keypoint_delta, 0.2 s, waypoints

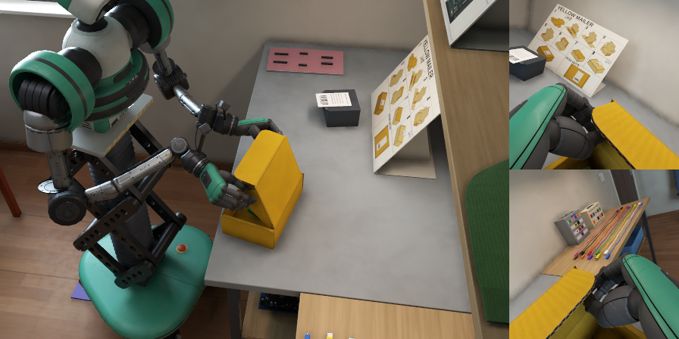R -21 1033 972, 89 46 -2, 2 -9 -100, 4, tips 18 44 122, 21 66 128, 4 60 129, -12 55 120, -28 49 109. L 59 1032 1152, 63 47 -62, -74 10 -67, 3, tips 18 -43 122, 20 -64 128, 3 -58 129, -12 -54 120, -28 -49 109. Base. Camera 2000, -1 70 72, 100 1 0

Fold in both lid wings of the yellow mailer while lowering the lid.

R505504503499502505500503514t499511495i499478493m501485493r500500500l500500500 L502504493496502500490504493t499489496i500520493m501514494r500500500l500500500 B500500500
